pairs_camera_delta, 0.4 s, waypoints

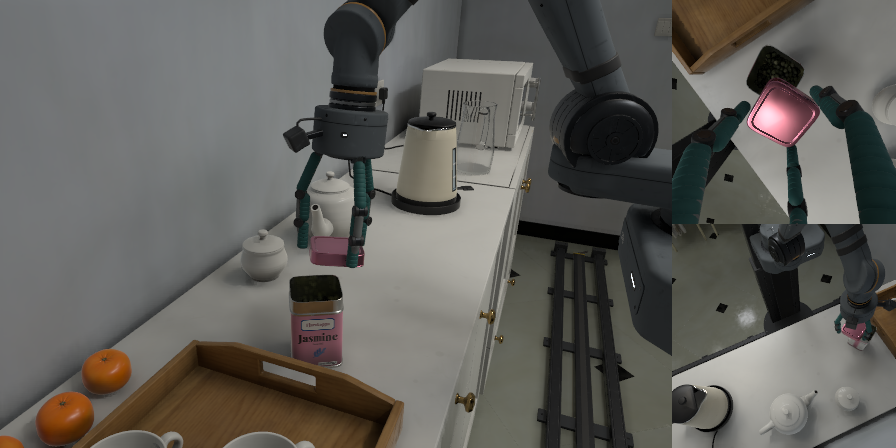R 3 33 740, -9 95 29, -98 -13 13, 91. Camera 482, 1 -92 -40

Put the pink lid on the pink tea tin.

position x=-9 y=+13 z=-7 rotation rx=+0.1 ry=-1.4 rz=-0.7 grip=-39
